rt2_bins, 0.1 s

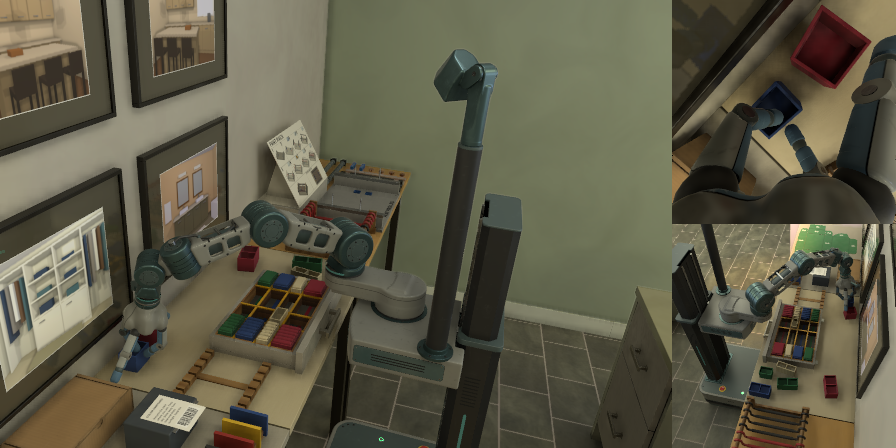R 658 333 834, 21 -6 -98, -98 -7 -20, 11, tips 0 -15 157, 124 0 138, 0 15 157, -124 0 139. Base. Camera -83 1344 1749, 22 -88 -41, -96 -28 7

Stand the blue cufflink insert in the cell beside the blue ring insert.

0 128 128 127 128 128 128 238 128 128 128 128 128 128 128 128 128 128 128 128 128 128 128
